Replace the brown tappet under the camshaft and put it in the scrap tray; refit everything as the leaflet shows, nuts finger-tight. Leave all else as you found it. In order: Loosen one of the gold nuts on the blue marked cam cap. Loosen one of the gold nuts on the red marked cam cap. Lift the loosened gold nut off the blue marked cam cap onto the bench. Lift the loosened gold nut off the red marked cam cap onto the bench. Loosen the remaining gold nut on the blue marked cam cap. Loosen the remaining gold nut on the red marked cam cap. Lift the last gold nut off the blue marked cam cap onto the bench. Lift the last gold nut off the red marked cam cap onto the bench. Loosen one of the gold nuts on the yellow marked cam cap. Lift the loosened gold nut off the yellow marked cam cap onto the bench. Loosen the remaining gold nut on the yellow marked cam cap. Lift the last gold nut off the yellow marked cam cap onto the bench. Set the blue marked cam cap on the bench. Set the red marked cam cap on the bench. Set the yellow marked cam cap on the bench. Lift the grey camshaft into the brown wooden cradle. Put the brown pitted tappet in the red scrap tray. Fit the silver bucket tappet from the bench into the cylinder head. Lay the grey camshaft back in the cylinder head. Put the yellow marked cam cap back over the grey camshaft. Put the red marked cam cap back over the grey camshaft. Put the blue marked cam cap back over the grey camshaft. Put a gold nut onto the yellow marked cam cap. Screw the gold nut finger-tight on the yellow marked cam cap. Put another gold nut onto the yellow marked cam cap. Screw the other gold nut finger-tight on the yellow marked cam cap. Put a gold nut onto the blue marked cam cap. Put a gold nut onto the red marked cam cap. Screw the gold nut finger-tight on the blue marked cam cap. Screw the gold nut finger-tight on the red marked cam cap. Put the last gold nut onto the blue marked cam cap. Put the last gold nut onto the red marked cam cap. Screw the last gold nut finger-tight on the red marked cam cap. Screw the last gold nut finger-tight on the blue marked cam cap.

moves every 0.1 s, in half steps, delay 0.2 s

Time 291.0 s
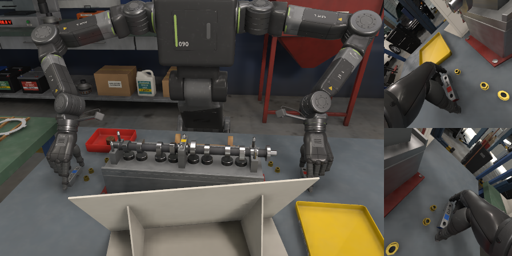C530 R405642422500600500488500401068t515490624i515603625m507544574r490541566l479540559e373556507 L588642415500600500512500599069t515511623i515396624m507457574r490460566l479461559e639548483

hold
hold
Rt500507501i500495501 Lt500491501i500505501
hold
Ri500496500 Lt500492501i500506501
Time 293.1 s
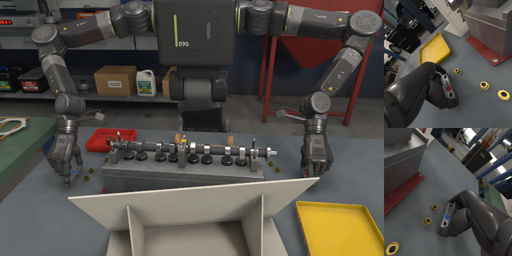C530 R405642422500600500488500401050t515504625i515594627m507544571r490541562l479540556e373556506 L588642415500600500512500599047t515495624i515409626m507457568r490460560l479460555e639548483

R502470500m500500497r500501497l500500498 L498468500
R514446498 L485442496m500499498l500499498
R534428495m500500497r500501497l500500498 L465420493
R555416492 L444404488i500516500m500499498r499499499
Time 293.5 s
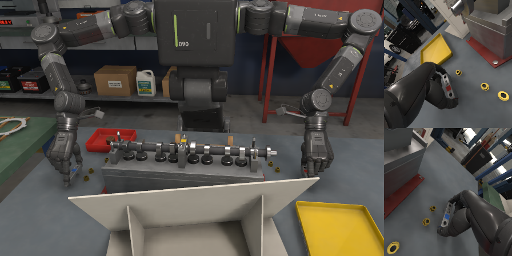C530 R405638422500600500488500401049t515504625i515594627m507544567r490541559l479541554e372555507 L588638415500600500512500599047t515494624i515409626m507457565r490459557l479459552e639547484

R573412488e504480471 L429398483
R585410488m500501498r500501499l500501499 L421396483
R589408486 L419396483r500498499
R591408487 L415400481502500500500
